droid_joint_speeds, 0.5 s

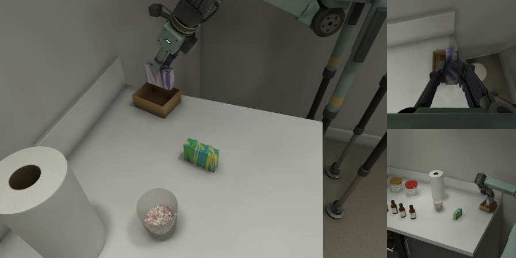R joints -25 117 -91 65 -97 106 96, 655 490 134, 51 -11 -85, -22 -98 0, 24. Torso joints 593. Camera 367 1075 548, 22 -66 -72, -95 -30 -2

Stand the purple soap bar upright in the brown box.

[0.05, -0.05, -0.02, 0.09, -0.01, -0.04, 0.08, 0.86, 0.000]
